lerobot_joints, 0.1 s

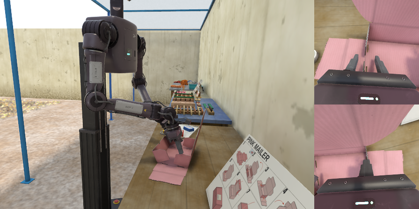R joints -2 10 -38 88 15 -65 26, 441 -71 90, 34 -1 -94, -2 -100 0, 0. L joints -12 31 -48 88 26 -28 37, 395 175 43, 67 -2 -74, -3 -100 0, 50. Torso joints 939. Base. Camera 587 -1016 520, -28 94 -19, 96 29 2
{"right_j1.pos": -1.6, "right_j2.pos": 9.8, "right_j3.pos": -37.7, "right_j4.pos": 88.0, "right_j5.pos": 14.6, "right_j6.pos": -64.6, "right_j7.pos": 26.4, "right_grip.pos": 0, "left_j1.pos": -11.6, "left_j2.pos": 30.8, "left_j3.pos": -47.8, "left_j4.pos": 88.0, "left_j5.pos": 26.2, "left_j6.pos": -28.0, "left_j7.pos": 36.6, "left_grip.pos": 45, "t1.pos": 938.7, "forward.pos": 0.0, "left.pos": 0.0, "turn_left.pos": 0.0}

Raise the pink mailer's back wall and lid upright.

{"right_j1.pos": -1.4, "right_j2.pos": 9.4, "right_j3.pos": -37.3, "right_j4.pos": 86.7, "right_j5.pos": 14.2, "right_j6.pos": -63.7, "right_j7.pos": 26.4, "right_grip.pos": 0, "left_j1.pos": -9.7, "left_j2.pos": 29.5, "left_j3.pos": -47.1, "left_j4.pos": 85.8, "left_j5.pos": 24.0, "left_j6.pos": -28.2, "left_j7.pos": 37.0, "left_grip.pos": 45, "t1.pos": 938.1, "forward.pos": 0.0, "left.pos": -0.1, "turn_left.pos": 0.0}
